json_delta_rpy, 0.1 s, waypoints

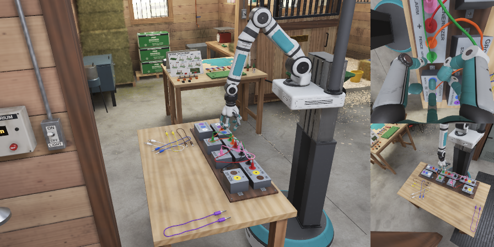R 443 6 133, 0 0 -100, 71 -71 0, 45, tips 0 -31 147, 26 -8 108, 18 25 147, -18 25 146, -26 -8 108. Base. Camera 730 1541 891, -1 -91 -42, -100 3 -5

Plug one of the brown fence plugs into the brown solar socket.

{"arm": {"position": {"x": 0.9, "y": 0.2, "z": 52.6}, "rotation": {"roll": 0.4, "pitch": 0.4, "yaw": -0.3}, "grip": 0.29, "thumb": {"thumb_x": 0.0, "thumb_y": -0.6, "thumb_z": -0.1}, "index": {"index_x": -0.2, "index_y": 0.0, "index_z": 1.1}, "middle": {"middle_x": 0.0, "middle_y": 0.2, "middle_z": 0.0}, "ring": {"ring_x": 0.0, "ring_y": 0.2, "ring_z": 0.0}, "little": {"little_x": 0.7, "little_y": 0.0, "little_z": 0.9}}, "base": {"forward": 0.2, "left": 0.4, "turn_left": 0.0}}
